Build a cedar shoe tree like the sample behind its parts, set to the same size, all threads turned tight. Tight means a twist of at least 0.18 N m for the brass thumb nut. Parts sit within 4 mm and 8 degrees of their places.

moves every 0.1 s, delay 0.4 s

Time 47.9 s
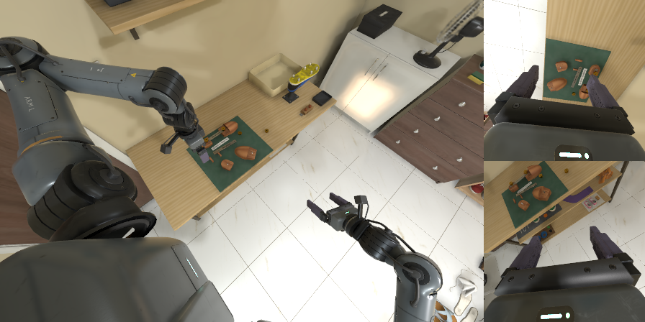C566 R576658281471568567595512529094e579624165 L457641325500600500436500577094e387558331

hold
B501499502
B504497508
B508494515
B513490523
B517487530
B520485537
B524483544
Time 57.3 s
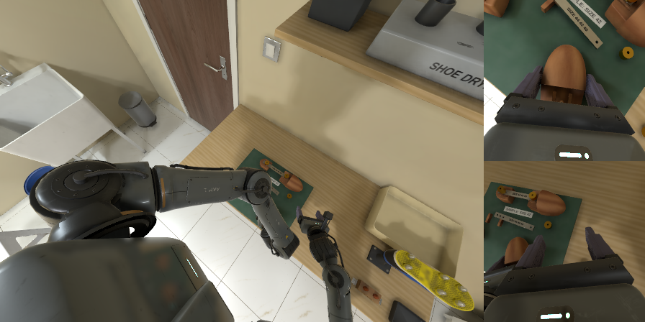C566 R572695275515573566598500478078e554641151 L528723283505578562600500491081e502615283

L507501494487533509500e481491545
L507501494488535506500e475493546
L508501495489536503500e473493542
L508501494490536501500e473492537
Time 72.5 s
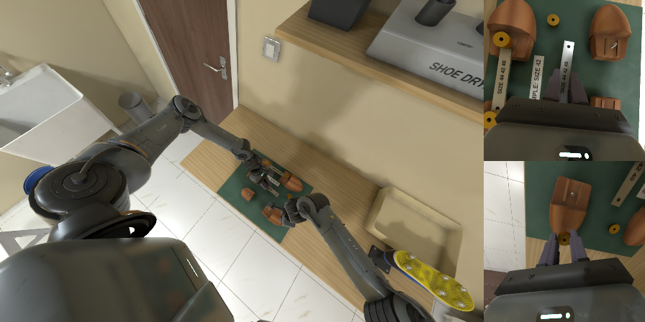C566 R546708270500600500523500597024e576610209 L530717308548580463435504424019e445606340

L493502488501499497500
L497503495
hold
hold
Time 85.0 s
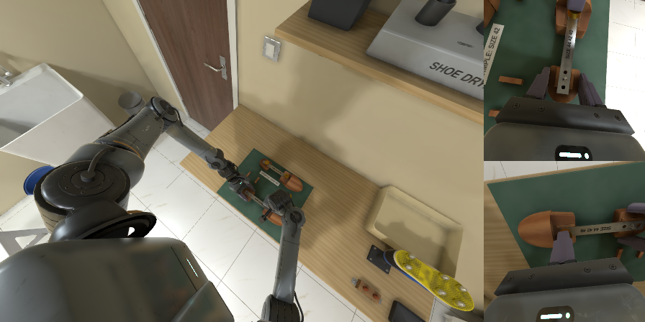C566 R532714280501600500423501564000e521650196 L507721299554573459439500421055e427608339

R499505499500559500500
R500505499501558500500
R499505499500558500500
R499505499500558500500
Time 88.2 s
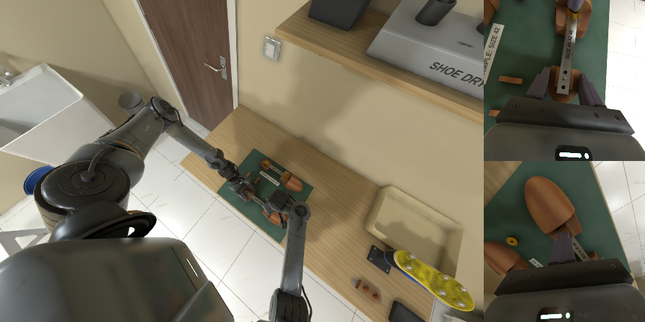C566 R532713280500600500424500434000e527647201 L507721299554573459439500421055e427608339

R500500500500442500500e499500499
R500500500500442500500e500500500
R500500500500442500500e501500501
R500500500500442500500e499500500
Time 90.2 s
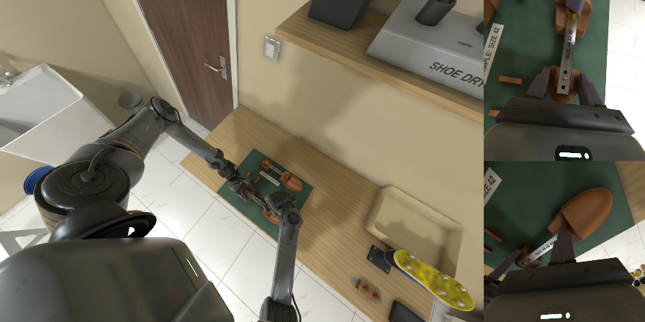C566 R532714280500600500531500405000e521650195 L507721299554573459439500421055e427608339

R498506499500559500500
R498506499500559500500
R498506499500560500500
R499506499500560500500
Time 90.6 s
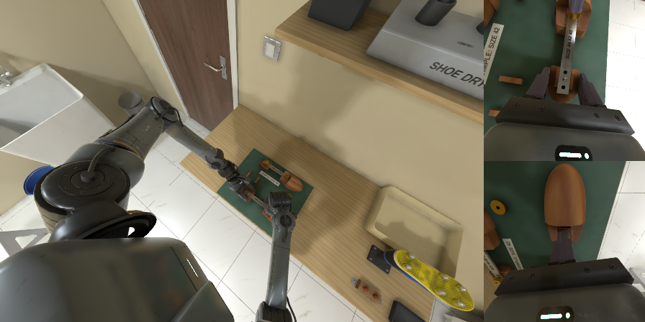C566 R532714280500600500445500417000e518651192 L507721299554573459439500421055e427608339

R499506499500560500500e492498507
R499506500500560500500e492497509
R499506500500560500500e494499505
R499506499500559500500e496500502
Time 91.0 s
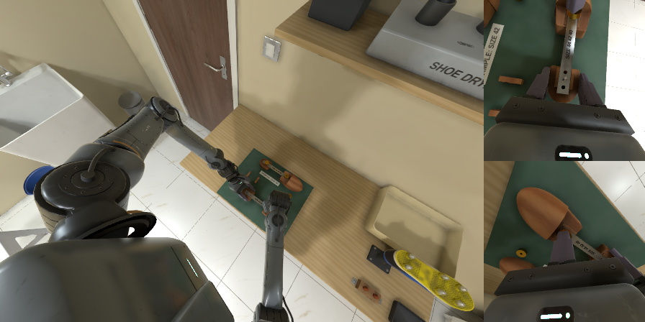C566 R532714280500600500400500502000e515651192 L507721299554573459439500421055e427608339

R499506499500560500500e497500500
R499506499500560500500e497500500
R499506500500560500500e497500500
R499506500500560500500e497500500
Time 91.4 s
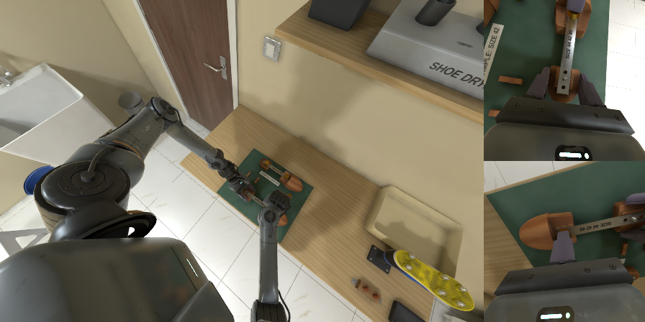C566 R532714280500600500431500572000e514651194 L507721299554573459439500421055e427608339

R500506499500560500500e497500500
R500506499500560500500e497500500
R500506500500560500500e498501499
R500506499500560500500e498501500
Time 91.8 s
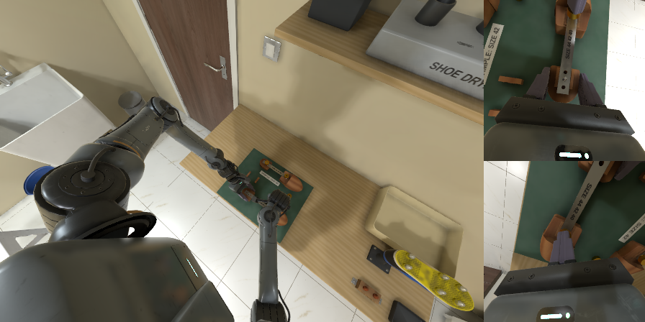C566 R532714280500600500514500599000e514651194 L507721299554573459439500421055e427608339

R500506499500555500500e498500500
R500506499500535500500e498500499
R500506499500513500500
hold
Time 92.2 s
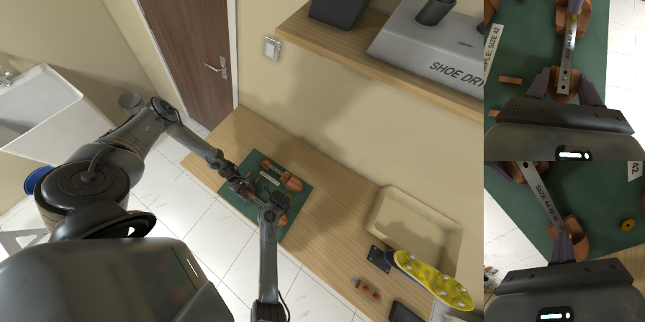C566 R532714280500600500591500541000e514651194 L507721299554573459439500421055e427608339

hold
R499501499
R499497499500497500500
R500496499500476500500
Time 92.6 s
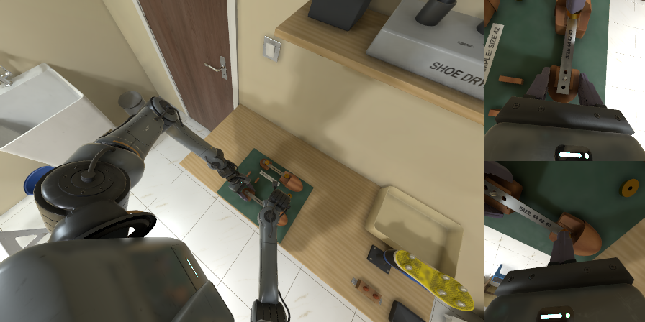C566 R532714280500600500599500512000e514651194 L507721299554573459439500421055e427608339

R501498500500454500500
R500500500500444500500
R499500500500442500500
R500501500500442501500
R501501500500443501500
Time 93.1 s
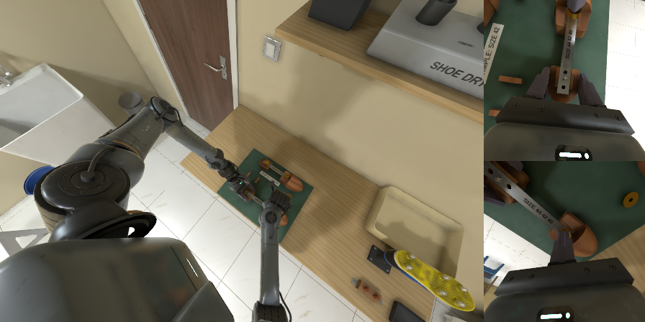C566 R532713280500600500593500538000e515651193 L507721299554573459439500421055e427608339

R500500500500442500500
R500500500500442500500
R500500500500442500500
R500500500500442500500
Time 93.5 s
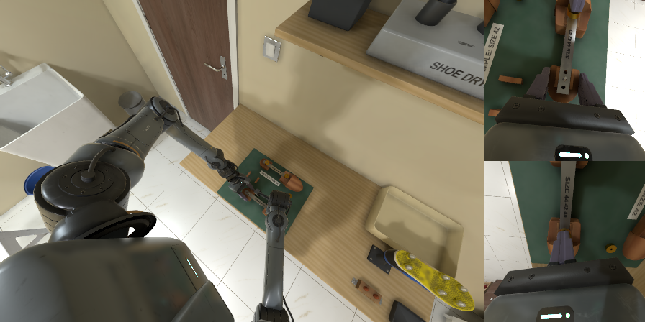C566 R537711283500600500530500595000e520649194 L512719302554573458438500421055e432606343

R500500500500443500500
R500500501500443501500e508496511
R500500501499442501500
R500500500499442500500
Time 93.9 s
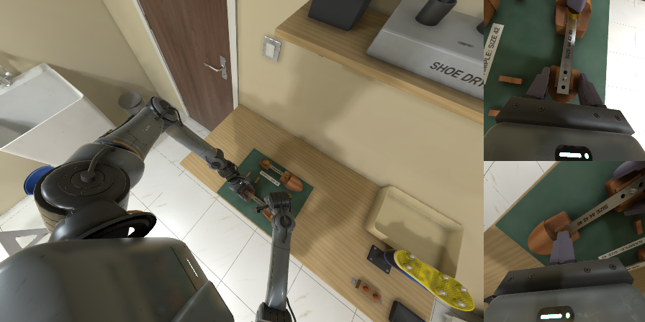C566 R532713280501600500443500582000e518651192 L507721299554573459439500421055e427608339

R499500500500442500500
R500500500500442500500
R500500500500442500500
R500500500499443500500e510495508
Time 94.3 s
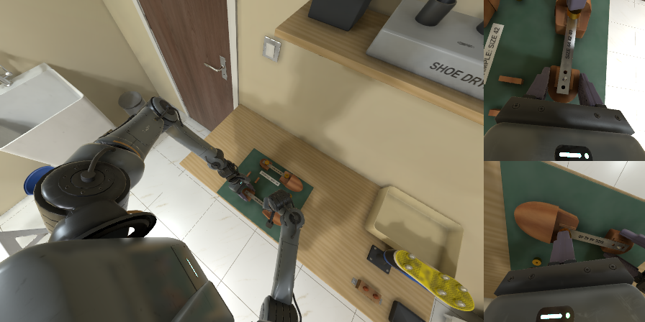C566 R532713280500600500400500507000e521650196 L507721299554573459439500421055e427608339

R500500499499443500500e503498504
R499501499500442501500e500500501
R500501500500442500500e499501499
R500500500500442500500e500500500
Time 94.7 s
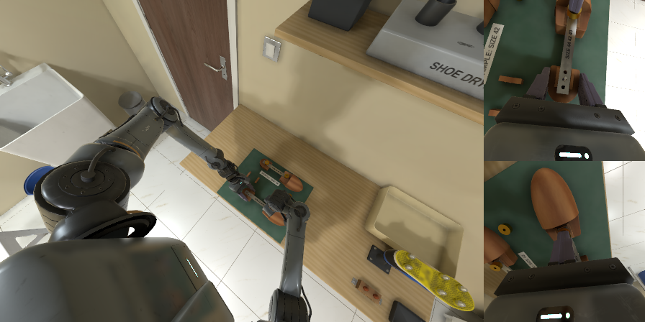C566 R532713280501600500441500419000e528647201 L507721299554573459439500421055e427608339

R500500500500442500500e499500500
R500500500500442500500e500500500
R499500500500442500500e501499500
R500500501500442500500e500500499
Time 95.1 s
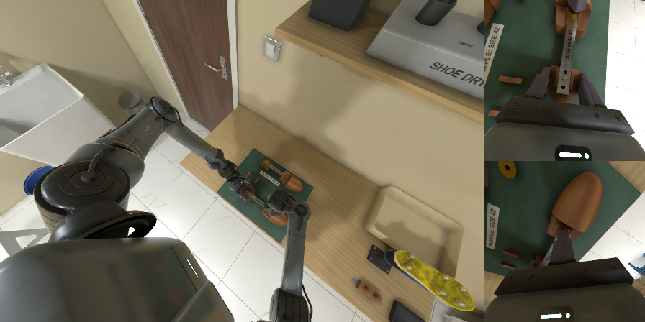C566 R532713280500600500515500401000e528647201 L507721299554573459439500421055e427608339

R501500500500441500500e500500500
R500501500500445500500e506498503
R500504500500467500500
R501508500500493500500
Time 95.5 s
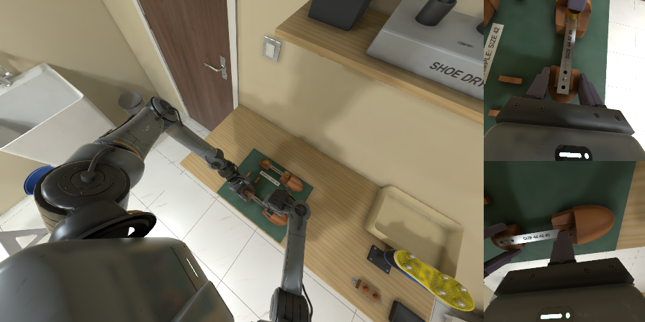C566 R531713280500600500587500450000e528647201 L507721299554573459439500421055e427608339

R500507500500523500500
R500506499500548500500
R500506499500558500500
R499506499500560500500
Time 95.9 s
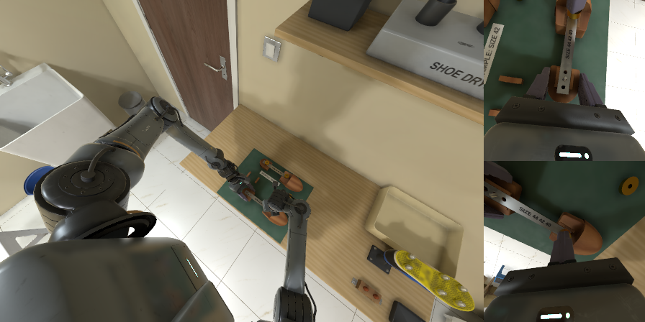C566 R532714280500600500599500511000e530646202 L507721299554573459439500421055e427608339

R499506499500560500500
R499506499500560500500
R499506499500560500500
R499506499500560500500
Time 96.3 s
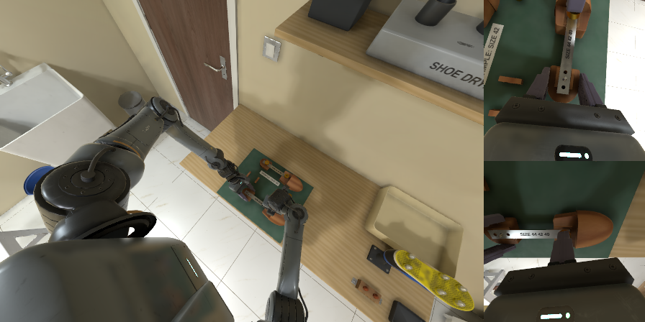C566 R537712283500600500583500444000e529646202 L512719302554573458438500421055e432606343

R498506498500560500500
R498506498500559500500
R498506498500559500500
R498506499500560500500
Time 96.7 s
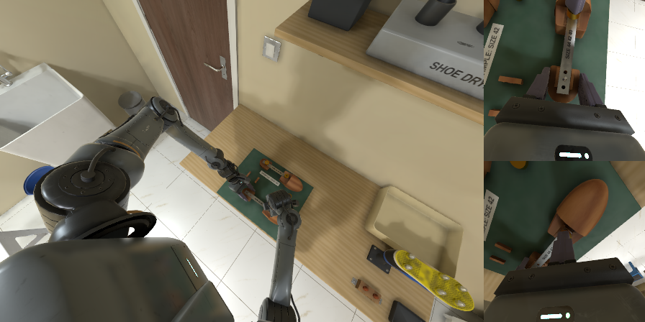C566 R532714281500600500509500400000e520650194 L507721299554573459439500421055e427608339

R498506499500560500500
R498506499500560500500
R498506500500560500500
R498506500500559500500
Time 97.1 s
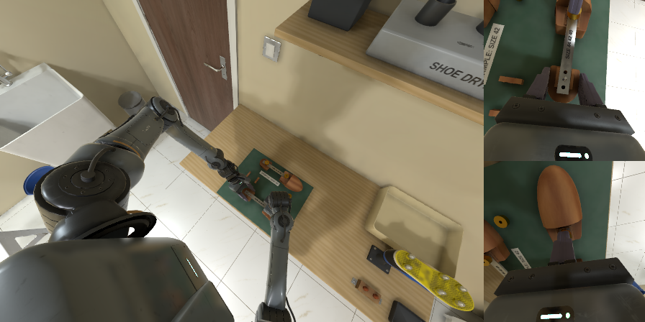C566 R532714280500600500428500431000e517651192 L507721299554573459439500421055e427608339

R499506500501559500500
R499506500501560500500
R499506500500560500500e495498505
R499506500500560500500e497499502
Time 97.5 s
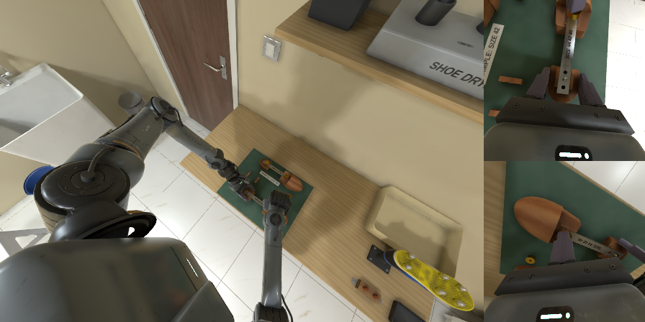C566 R532714280500600500403500524000e515651193 L507721299554573459439500421055e427608339

R499506500500560500500e497500500
R500506500500560500500e498501499
R500506500500560500500e497501499
R500506499500559500500e497500500
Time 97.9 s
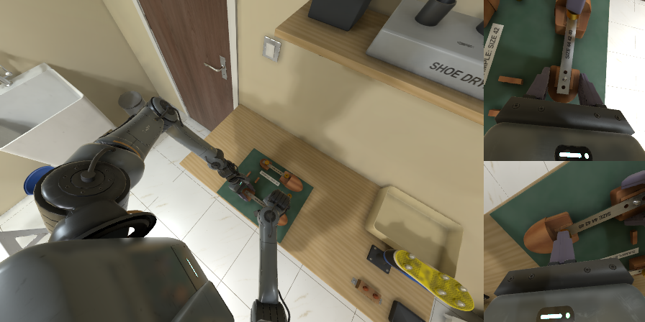C566 R532715280500600500459500591000e514651194 L507721299554573459439500421055e427608339

R500506499500560500500e497500500
R500506499500560500500e498500500
R500506499500560500500e498500500
R500506498500556500500e498500499
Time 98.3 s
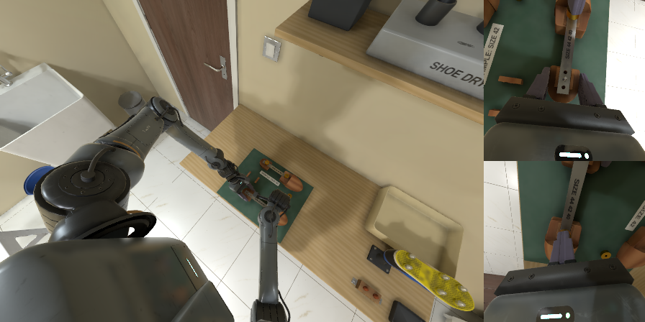C566 R536712283500600500536500593000e518649197 L512719302554573458438500421055e432606344

R499506498500535500500e498500499
hold
hold
R499506498500501500500
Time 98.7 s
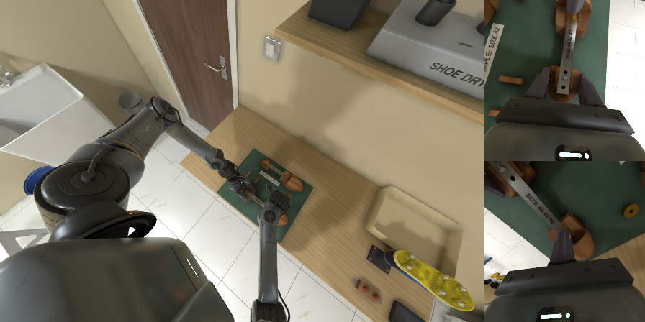C566 R532715281500600500595500531000e514651194 L507721299554573459439500421055e427608339

hold
R499501499
R499497499500497500500
R499496499500476500500
R500498500500454500500
R501500500500444500500
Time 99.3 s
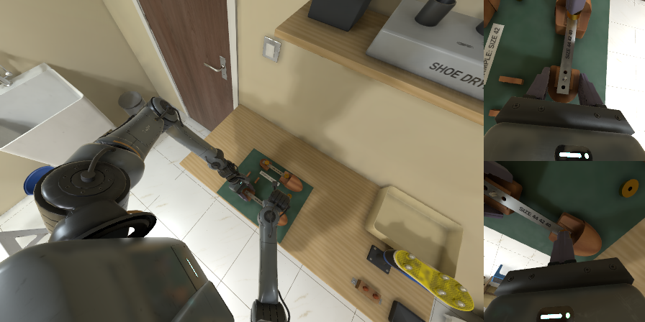C566 R532715280500600500599500512000e514651194 L507721299554573459439500421055e427608339

R500500500500442501500
R500501500500442501500
R500501500500442500500
R500500500500443500500
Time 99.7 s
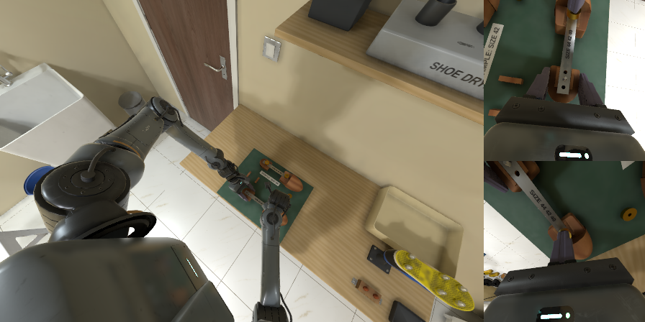C566 R532714280501600500575500566000e516651192 L507721299554573459439500421055e427608339

R500500500500442500500
R500500500500442500500
R500500500500442500500
R500500500500443500500
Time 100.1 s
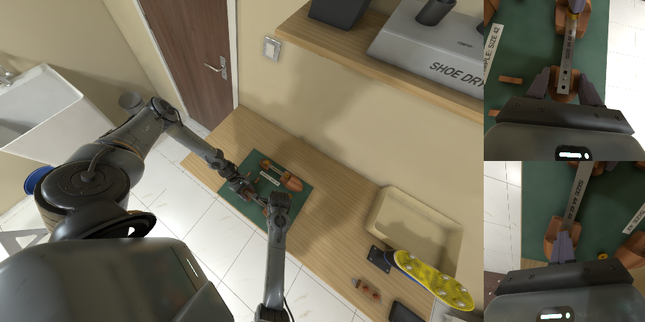C566 R531714280500600500507500600000e516651191 L507721299554573459439500421055e427608339

R500500500500443500500e509496511
R500500500499442500500
R501500501499442500500
R500500500499442501500
